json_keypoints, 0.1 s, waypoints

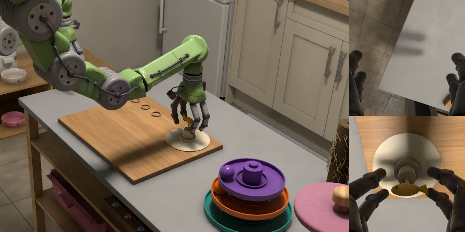R 586 -287 79, 0 0 -100, 17 99 0, 59, tips 18 -38 146, 18 38 147, -18 38 147, -18 -38 146. L 555 284 110, 0 0 -100, 20 -98 0, 126, tips 18 74 147, 18 -74 147, -18 -74 147, -18 74 147. Base. Camera -675 -1271 982, 67 56 -48, 66 -75 5
{"right": {"points": [586.5, -286.6, 198.6, 579.3, -325.8, 78.7, 593.0, -247.7, 78.5], "thumb": [18.2, -37.7, 146.4], "index": [18.4, 37.6, 146.7], "middle": [-18.4, 37.7, 146.5], "ring": [-18.4, -37.9, 146.4]}, "left": {"points": [555.7, 284.5, 229.9, 569.8, 212.8, 109.9, 541.0, 356.1, 109.9], "thumb": [18.4, 74.0, 146.6], "index": [18.4, -74.1, 146.5], "middle": [-18.4, -74.1, 146.5], "ring": [-18.4, 74.1, 146.5]}, "base": [0.0, 0.0, 0.000]}

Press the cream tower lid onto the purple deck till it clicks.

{"right": {"points": [585.6, -286.8, 158.2, 580.6, -316.7, 38.2, 591.5, -256.6, 38.3], "thumb": [18.2, -27.9, 146.5], "index": [18.4, 28.1, 146.8], "middle": [-18.4, 28.2, 146.6], "ring": [-18.4, -28.5, 146.4]}, "left": {"points": [555.8, 284.4, 229.8, 569.7, 213.1, 109.6, 541.1, 356.3, 110.0]}, "base": [-0.3, 0.0, 0.000]}
